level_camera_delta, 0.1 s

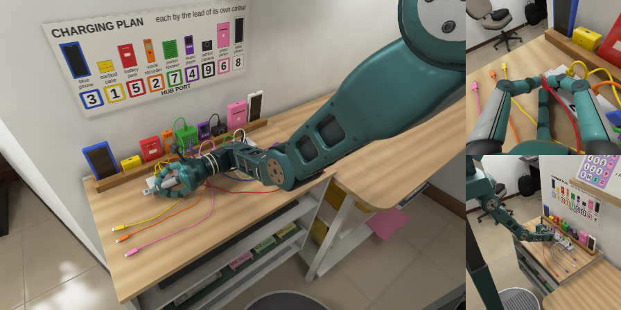R -207 553 472, -87 49 -4, 27 55 79, 13, tips 0 -12 150, 13 8 151, -14 8 151. Base. Camera 592, 1 67 74, 100 -1 0

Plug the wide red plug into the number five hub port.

R499503502500500500498t500498501i498499499m502499499 B500500500
